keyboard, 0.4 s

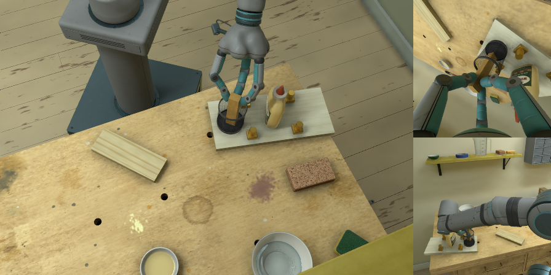R 97 848 495, -8 81 -58, 98 17 10, 17, tips 0 -23 178, 6 3 170, -22 11 178. Camera 1003, 2 91 41, 100 -2 0

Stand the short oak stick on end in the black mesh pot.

> f18 x15
